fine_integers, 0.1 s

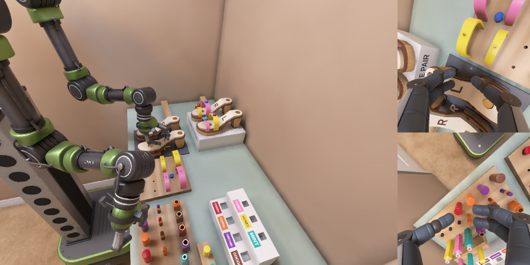R 302 -473 948, 0 1 -100, 58 81 0, 28, tips 0 -24 129, 12 22 130, -12 22 131. L 446 -66 922, 50 -5 -87, -84 -28 -47, 28, tips 0 22 144, 12 -23 146, -12 -23 145. Base. Camera 389 -747 1539, 25 72 -64, 96 -29 5
30244,-47336,94808,-9616,-29859,-61,2845,0,-2360,12925,1151,2190,13034,-1151,2200,13060,44599,-6647,92185,-22235,16951,-6395,2751,0,2177,14416,1152,-2309,14594,-1152,-2258,14540,0,0,0

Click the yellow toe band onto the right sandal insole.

30216,-47317,94823,-9615,-29856,-67,2849,0,-2371,12880,1151,2231,13031,-1151,2190,13068,45014,-10032,92263,-16895,21633,-6133,1885,0,1477,14316,1152,-1809,14494,-1151,-1658,14540,-11,-5,-1
